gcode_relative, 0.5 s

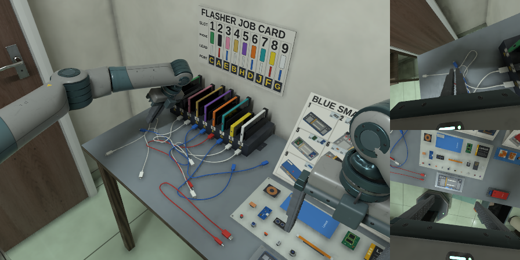R 490 -326 287, 0 0 -100, 0 -100 0, 128. L 725 395 75, -21 48 -85, 94 -14 -30, 6. Base. Camera 156 -312 756, 59 50 -64, 64 -77 -1

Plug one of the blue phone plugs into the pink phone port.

T2 G91 G1 X-6.6 Y24.2 Z-18.6 A4.1 B-9.3 C15.5 S20.0
